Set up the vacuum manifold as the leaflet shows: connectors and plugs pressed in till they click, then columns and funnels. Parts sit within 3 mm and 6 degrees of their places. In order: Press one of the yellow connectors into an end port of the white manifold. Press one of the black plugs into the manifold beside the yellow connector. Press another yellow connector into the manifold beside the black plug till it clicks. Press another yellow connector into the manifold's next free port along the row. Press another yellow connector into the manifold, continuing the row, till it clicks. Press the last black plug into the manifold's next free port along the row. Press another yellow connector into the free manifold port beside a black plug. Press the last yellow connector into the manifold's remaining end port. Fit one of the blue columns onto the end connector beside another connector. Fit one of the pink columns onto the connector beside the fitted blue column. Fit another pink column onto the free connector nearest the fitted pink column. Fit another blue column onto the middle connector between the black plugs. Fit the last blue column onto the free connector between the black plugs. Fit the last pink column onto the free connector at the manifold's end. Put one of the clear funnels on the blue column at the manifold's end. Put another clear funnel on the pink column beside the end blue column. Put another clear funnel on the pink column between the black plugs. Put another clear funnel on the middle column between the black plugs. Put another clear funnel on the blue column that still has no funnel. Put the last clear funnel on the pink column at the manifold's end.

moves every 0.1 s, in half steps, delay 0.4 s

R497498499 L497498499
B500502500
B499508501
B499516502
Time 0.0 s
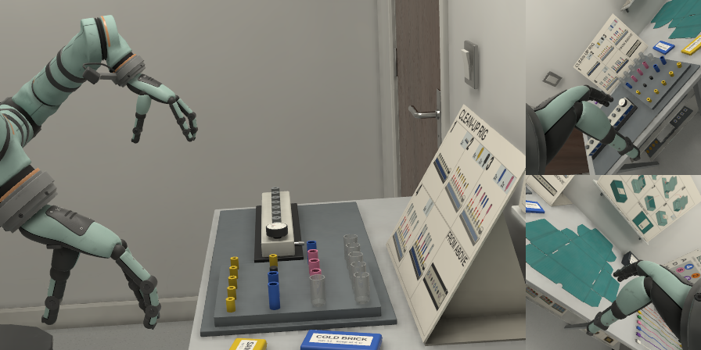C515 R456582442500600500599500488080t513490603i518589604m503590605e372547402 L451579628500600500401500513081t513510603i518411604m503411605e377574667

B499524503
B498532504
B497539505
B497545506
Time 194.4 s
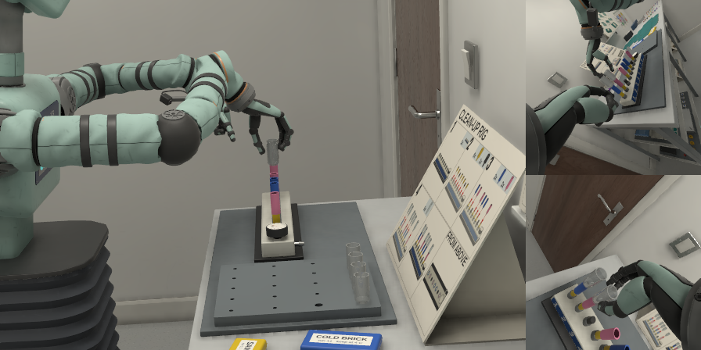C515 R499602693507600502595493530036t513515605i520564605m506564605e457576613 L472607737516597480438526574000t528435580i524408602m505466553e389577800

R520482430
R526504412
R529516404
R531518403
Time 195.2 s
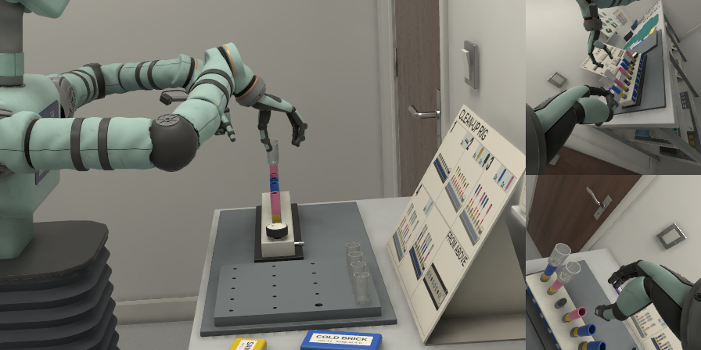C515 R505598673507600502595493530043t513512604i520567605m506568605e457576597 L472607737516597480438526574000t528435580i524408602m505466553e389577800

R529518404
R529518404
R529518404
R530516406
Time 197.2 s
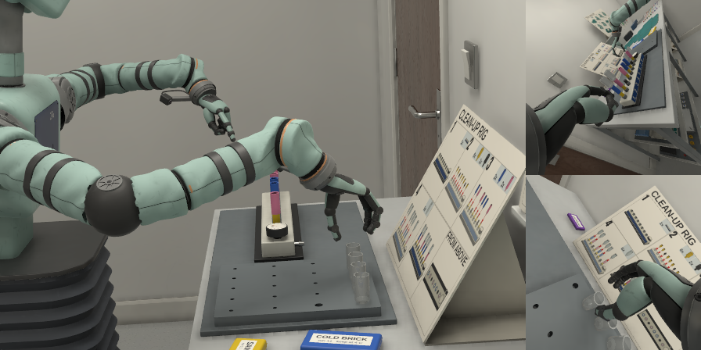C515 R530619598507600502595493530043t513512604i520567605m506568605e439589560 L472607737516597480438526574000t528435580i524408602m505466553e389577800

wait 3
R497510499t500506500i500495500m500495500
R497522499
R497526499i500495500
R497522499t499504500i500495500m500496500
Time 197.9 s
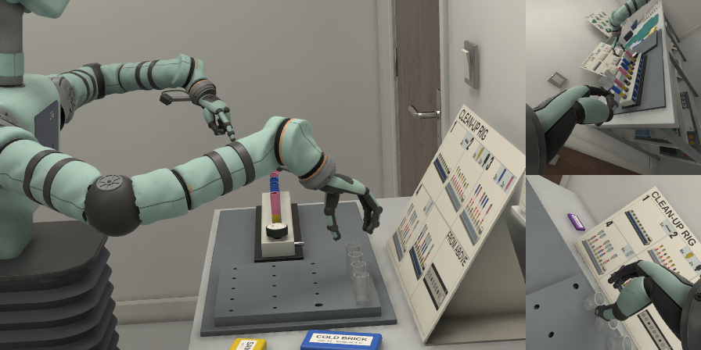C515 R530618598507600502595493530043t513512604i520567605m506568605e439589560 L472607737516597480438526574000t528435580i524408602m505466553e389577800

R497518499t499504500i500495500m500496500
R497514499t500504500i500495500m500496500
R497506499t500504500i500495500m500496500
R497502499t500504500i500495500m500496500
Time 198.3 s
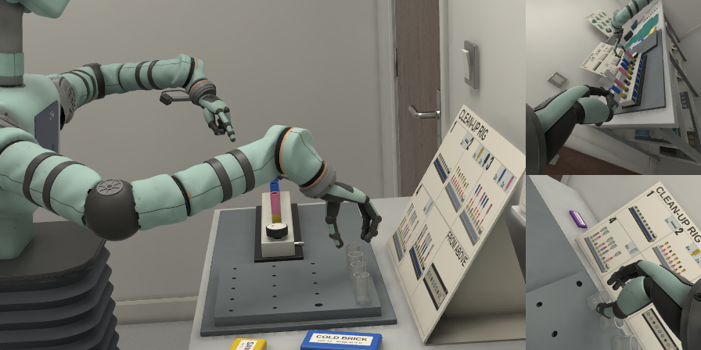C515 R530623598507600502595493530034t513516605i520563605m506563605e439591560 L472607737516597480438526574000t528435580i524408602m505466553e389577800

Rt500505500i500495500m500496501
Ri500494500m500496501
R497494499t500499500i499500500m500495500
R499490498m500494499
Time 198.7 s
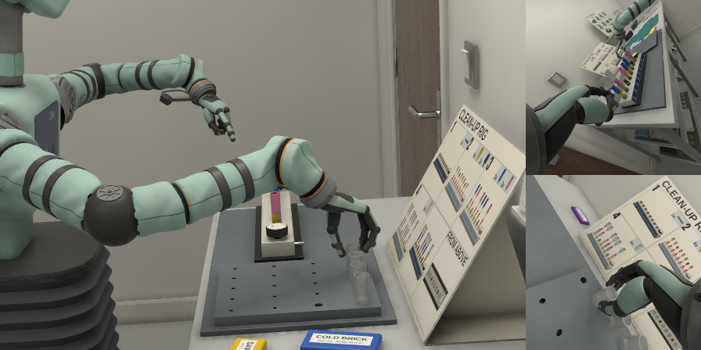C515 R530626598507600502595493530025t513521605i520557605m506559605e438593561 L472607737516597480438526574000t528435580i524408602m505466553e389577800

R499482498t501506499i499496499m500498499
R496470502t501512498i499494499m500499499
R492456515t500509498i500495499m500501499
R485448529t500508498m500499499
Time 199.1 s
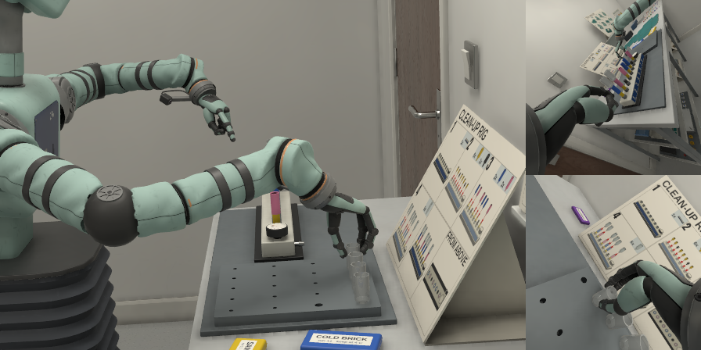C515 R530626598507600502595493530020t512521605i520554606m506554606e438593561 L472607737516597480438526574000t528435580i524408602m505466553e389577800

R475452554m499497499
R467460574t501507498
R464464582t502508498i499495498
R465468584t502509498i499494498m500497499
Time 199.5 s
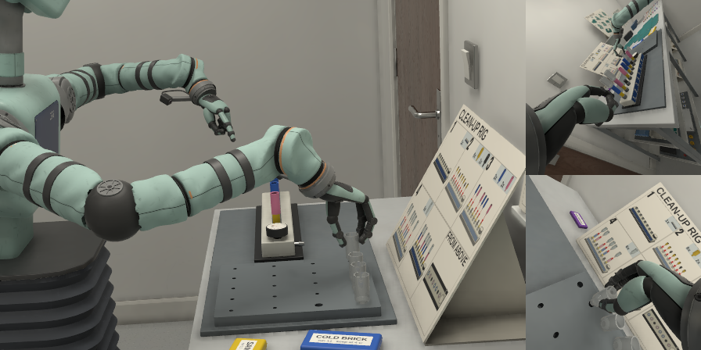C515 R530621600507600502595493530018t513523605i520554606m506554605e439591560 L472607736516597480438526574000t528435580i524408602m505466553e389577800

R465468584t502510498
R463468585
R464468582m500497499
R464468582
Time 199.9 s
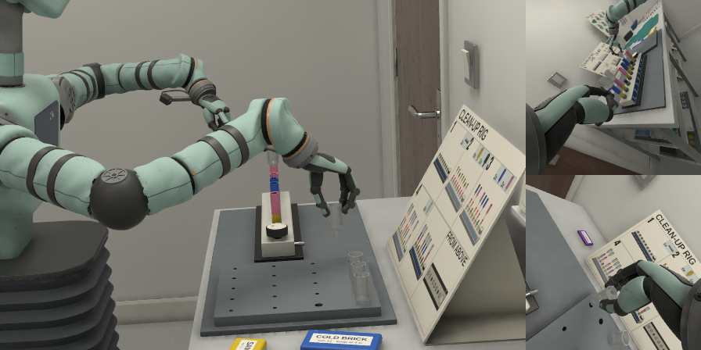C515 R523611617507600502595493530018t512523605i520553606m505554605e442586564 L472607737516597480438526574000t528435580i524408602m505466553e389577800

R462468583
R464468582
R464468582
R464468582
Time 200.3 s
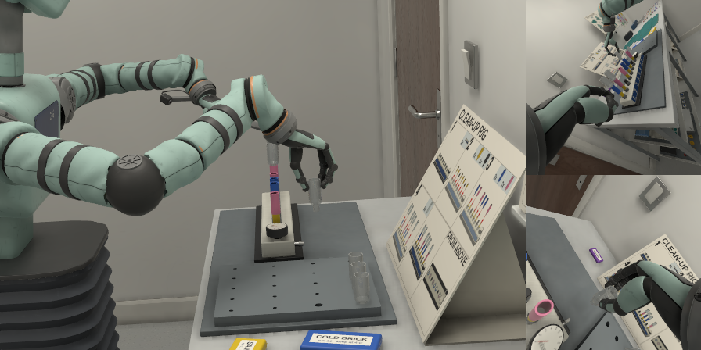C515 R516605634507600502595493530018t513523605i521553606m505554605e446584569 L472607737516597480438526574000t528435580i524408602m505466553e389577800

R464472577
R466476572
R473480560
R479484548
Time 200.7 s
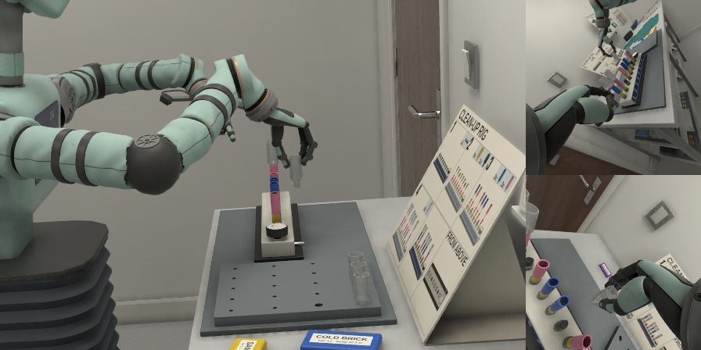C515 R508599653507600502595493530018t513523605i521553606m505554605e452578580 L472607737516597480438526574000t528435580i524408602m505466553e389577800

R482492536
R485500523
R492502511
R497502504
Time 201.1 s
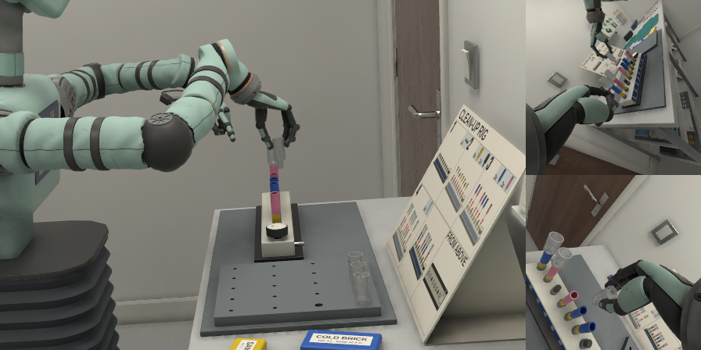C515 R502594669507600502595493530018t513523605i521553606m505554605e456573592 L472607737516597480438526574000t528435580i524408602m505466553e389577800

R497502499
hold
hold
hold
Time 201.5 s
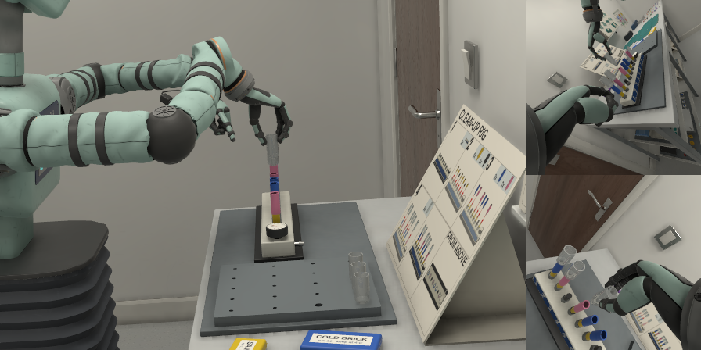C515 R499594675507600502595493530018t513523605i521553606m505554605e457572597 L472607737516597480438526574000t528435580i524408602m505466553e389577800

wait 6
Ri498493498
hold
hold
R496504497
R495512498
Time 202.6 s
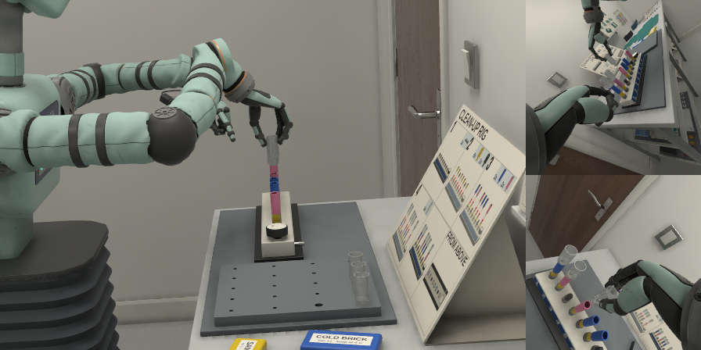C515 R499595675507600502595493530018t513523605i521553606m505554605e457572597 L472607737516597480438526574000t528435580i524408602m505466553e389577800

R495514498e499518503
R496512497e499518503
R496508497
R496508497
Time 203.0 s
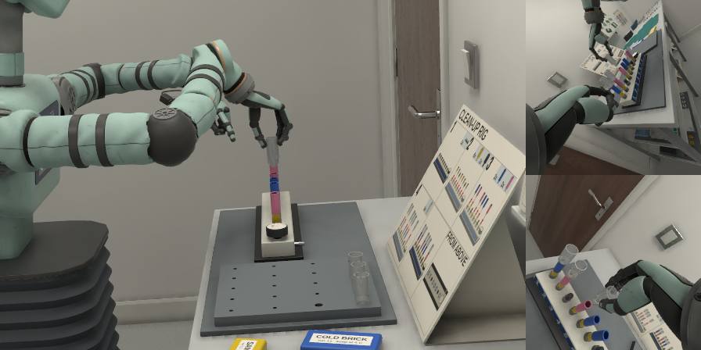C515 R499596675507600502595493530018t513523605i520553606m505554605e457573597 L472607737516597480438526574000t528435580i524408602m505466553e389577800

R499512498
R499514498
R499512498
R498508496
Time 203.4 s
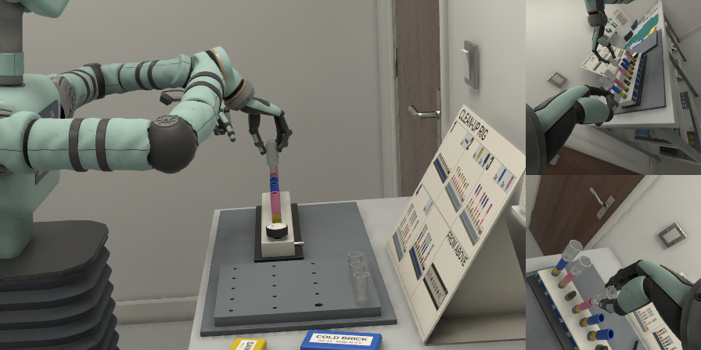C515 R499599675507600502595493530018t513523605i520553606m505554605e457576597 L472607737516597480438526574000t528435580i524408602m505466553e389577800

hold
R498500496
hold
hold
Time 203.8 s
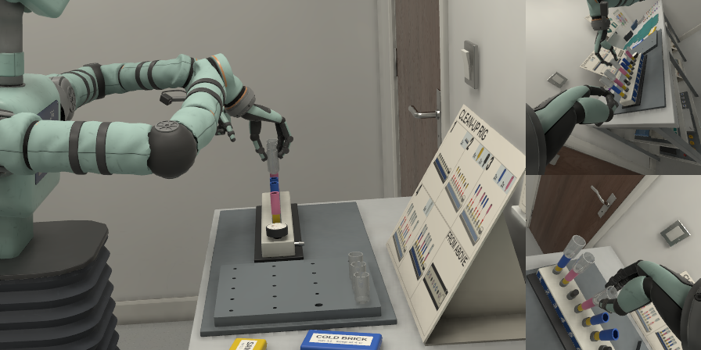C515 R499602675507600502595493530018t513523605i520553606m505554605e456578596 L472607737516597480438526574000t528435580i524408602m505466553e389577800

R498498501t500507498i499495498m500498499
R498496501t500502500i500498500m500499500
Rt500499500i500501500m500501500
Rt500499500i500501500m500502500
Rt500498500i500502500m500502500
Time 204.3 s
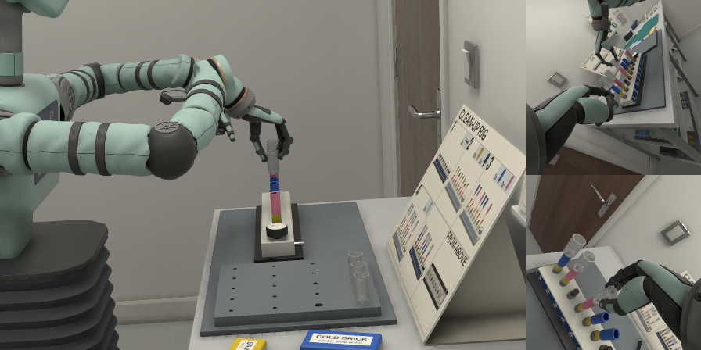C515 R499602675507600502595493530018t513523605i520553605m505554605e456578597 L472607737516597480438526574000t528435580i524408602m505466553e389577800

Ri500503500m500503500
Rt501495500i500507500m500506500
R497494499t501490500i500511500m500511500
R497484499i500510500
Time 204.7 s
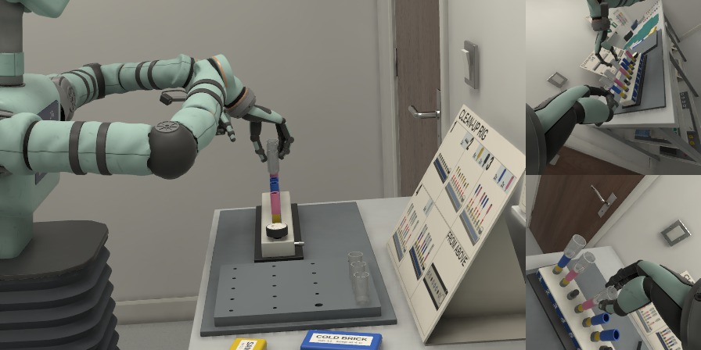C515 R499602676507600502595493530021t512521605i520555606m505555605e456578597 L472607737516597480438526574000t528435580i524408602m505466553e389577800

R500472496
R506464479
R509464460m500501500
R518482436
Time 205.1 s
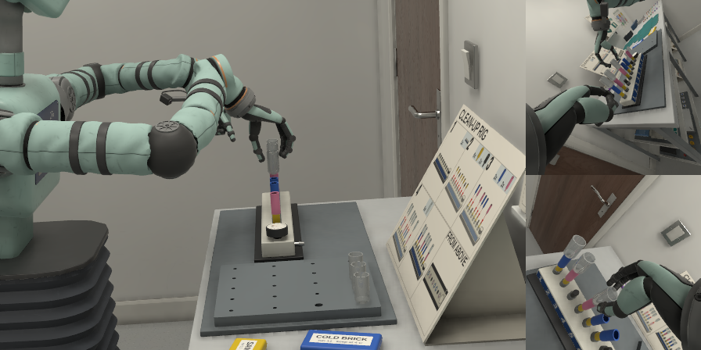C515 R499602676507600502595493530035t513515605i520563606m505563605e456578597 L472607737516597480438526574000t528435580i524408602m505466553e389577800

R526504416
R529514408
R529518408
R530518410
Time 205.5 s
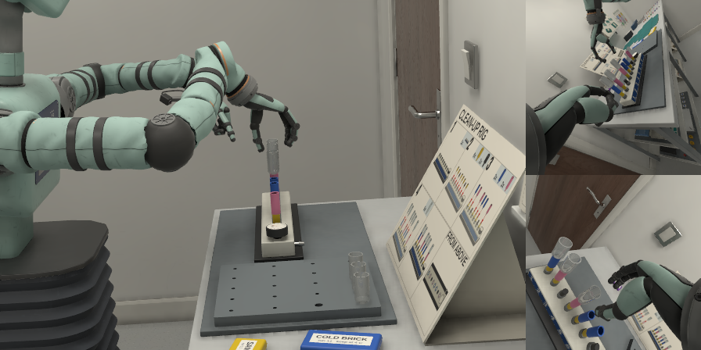C515 R501595670507600502595493530044t513511605i520567606m505567605e456574594 L472607737516597480438526574000t528435580i524408602m505466553e389576800

R528518411
R528518411500502500500
R530518410
R529518408
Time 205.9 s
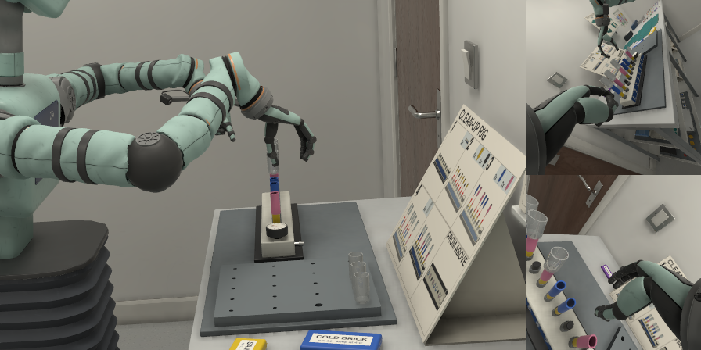C515 R508599650507600502595493530044t513511605i520567606m505567605e452578579 L472607737516597480438526574000t528435580i524408602m505466553e389577800

R529518408
R528516411
R528518411
R529520413
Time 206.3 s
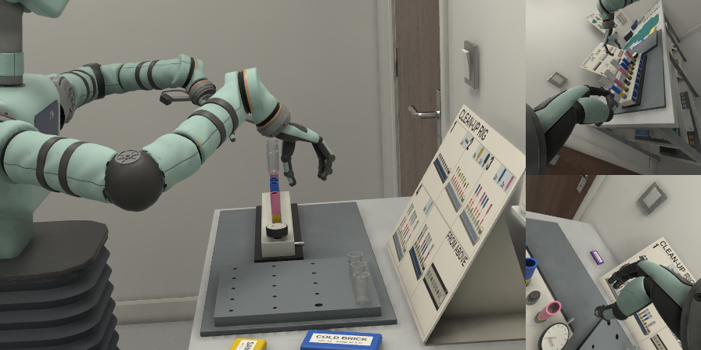C515 R516604627506600502595493530044t513511605i520567606m505567605e444583565 L472607737516597480438526574000t528435580i524408602m505466553e389577800

R529518413
R526516416
R523516424
R520516439
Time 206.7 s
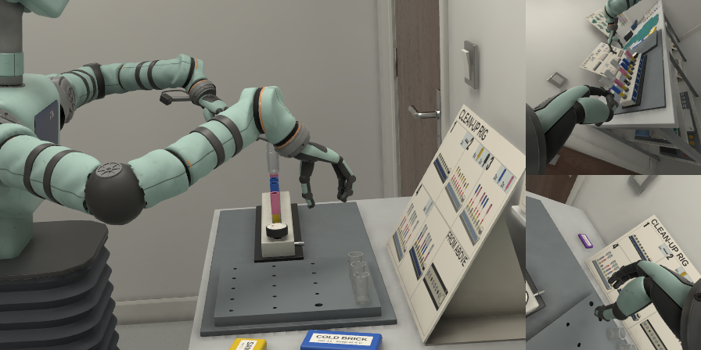C515 R523609608506600502595493530044t513511605i520567606m505567605e439585559 L472607737516597480438526574000t528435580i524408602m505466553e389577800

R513518454
R506520471
R502520486
R499512494
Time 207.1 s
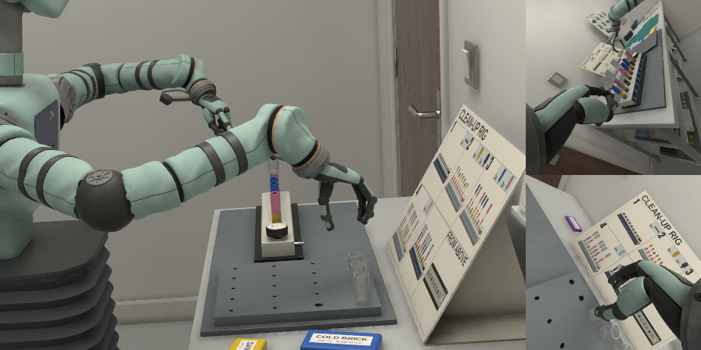C515 R528613592506600502595493530044t513511605i520567606m505567605e437586557 L472607736516597480438526574000t528435580i524408602m505466553e389577800

R499504498
R498500501
hold
R497498499
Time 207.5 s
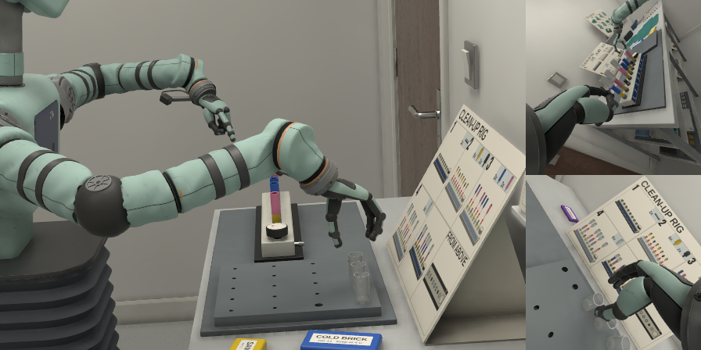C515 R530618587506600502595493530044t513511605i520567606m505567605e436588557 L472607736516597480438526574000t528435580i524408602m505466553e389577800

hold
R497498499t500503500i500497500m500497500
R497508499t500505500i500495500m500495500
R497520499t500505500i500495500m500495500
R498524501t500505500i500494500m500495500
